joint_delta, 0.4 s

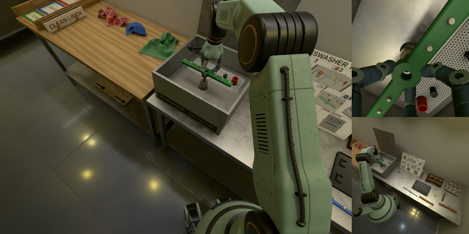R joints 4 45 62 3 67 36, 618 -30 183, -3 4 -100, 75 -66 -5, 33, tips 0 -31 146, 18 12 144, -18 10 144. Torso joints 280. Base. Head -8 58. Camera 41 200 736, 52 -7 -85, -14 -99 0

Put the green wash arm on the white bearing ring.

R500528514501457498485t500537479i485473485m512477489 B500500500
